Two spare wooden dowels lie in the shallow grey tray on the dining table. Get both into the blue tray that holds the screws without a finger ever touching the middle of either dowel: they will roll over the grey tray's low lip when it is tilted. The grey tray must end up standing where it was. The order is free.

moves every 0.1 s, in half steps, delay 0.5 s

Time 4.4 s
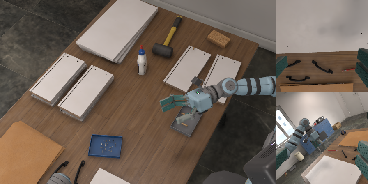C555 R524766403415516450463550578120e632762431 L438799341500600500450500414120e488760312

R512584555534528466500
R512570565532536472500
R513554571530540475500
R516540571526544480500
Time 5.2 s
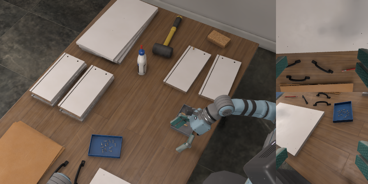C555 R531808416429570489505521598120e629784421 L438799341500600500450500414120e488760312

R514502534511526499500
R510500523508518499500
R506498512506510499500
hold
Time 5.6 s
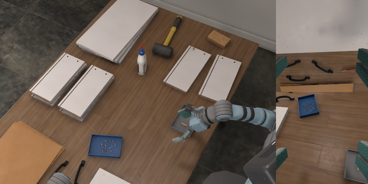C555 R534812430437575520537506593120e627789417 L438799341500600500450500414120e488760312

hold
hold
hold
R500504500 L500502500
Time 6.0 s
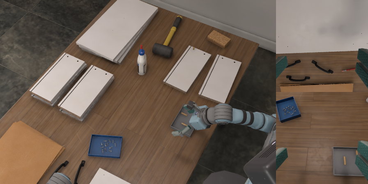C555 R537812435442574533550500587120e626792415 L438799341500600500450500414120e488760312

R500516500e500516500 L500516500e500516500
R500532500e499534502 L501532498e500534500
R500544500e498544499 L501544498e500546500
R500546500e501546496 L500548500e500544500
R500546500e501544496 L500546500e500542500
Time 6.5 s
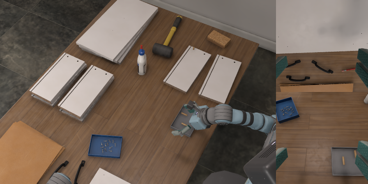C555 R537812435442574533550500587120e626793414 L438799341500600500450500414120e488760312

R501538498e499540502 L500538500e500538500
R501522498e497528510 L500520500e499528502
hold
hold
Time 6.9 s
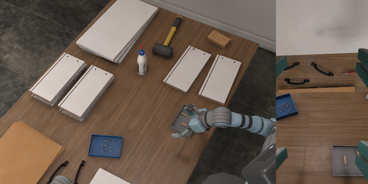C555 R537820435442574533550500587120e626801414 L438807340500600500450500414120e488769312

hold
hold
hold
R505514507500500500460
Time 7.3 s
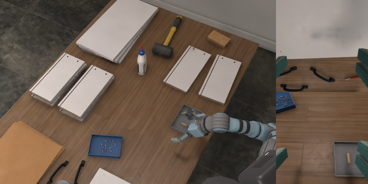C555 R537827435442574533550500587120e626808415 L438814341500600500450500414120e488776312

R510530513500502500460
R515538520500502500460
R517540526500500500460
R519536528500500500460
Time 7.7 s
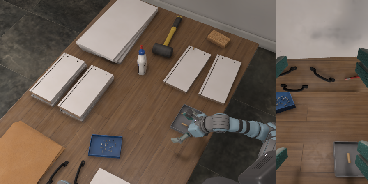C555 R537827435442574533550500587120e626807415 L438814341500600500450500414120e488775312

R517534526500500500460
R513538515500500500472
R506542505
R501536498
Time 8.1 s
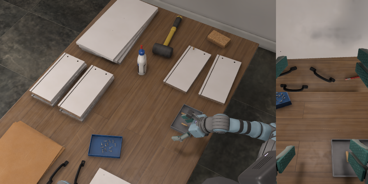C555 R539834439442574534550500586079e631804414 L438814341500600500450500414120e488775312

R500524497
R501512498
hold
hold
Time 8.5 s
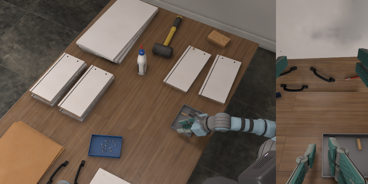C555 R542843443442574533550500587025e634804413 L438814341500600500450500414120e488775312

R502502501498500499476
hold
R500502500
hold
